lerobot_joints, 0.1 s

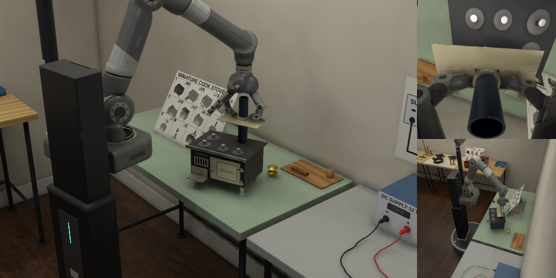R joints 19 15 -9 110 -13 63 -149, 497 -212 266, 2 1 -100, -21 98 1, 55, tips 0 -40 161, 30 121 160, 0 39 165, -30 122 159. Torso joints 788. Base. Camera -1056 -1434 1057, 68 61 -41, 67 -74 0
{"j1.pos": 18.9, "j2.pos": 15.1, "j3.pos": -8.6, "j4.pos": 110.2, "j5.pos": -13.2, "j6.pos": 63.5, "j7.pos": -148.8, "grip.pos": 36, "thumb_x.pos": 0.0, "thumb_y.pos": -40.0, "thumb_z.pos": 160.6, "index_x.pos": 30.3, "index_y.pos": 121.5, "index_z.pos": 160.0, "middle_x.pos": 0.0, "middle_y.pos": 38.6, "middle_z.pos": 164.7, "ring_x.pos": -30.3, "ring_y.pos": 121.6, "ring_z.pos": 159.5, "t1.pos": 787.9, "forward.pos": 0.0, "left.pos": 0.0, "turn_left.pos": 0.0}

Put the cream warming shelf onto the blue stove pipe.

{"j1.pos": 18.7, "j2.pos": 12.9, "j3.pos": -8.6, "j4.pos": 108.4, "j5.pos": -15.4, "j6.pos": 68.2, "j7.pos": -149.7, "grip.pos": 38, "thumb_x.pos": 0.0, "thumb_y.pos": -40.7, "thumb_z.pos": 161.0, "index_x.pos": 30.3, "index_y.pos": 124.6, "index_z.pos": 157.8, "middle_x.pos": 0.0, "middle_y.pos": 39.6, "middle_z.pos": 164.7, "ring_x.pos": -30.3, "ring_y.pos": 124.5, "ring_z.pos": 157.3, "t1.pos": 788.0, "forward.pos": 0.1, "left.pos": 0.0, "turn_left.pos": 0.0}
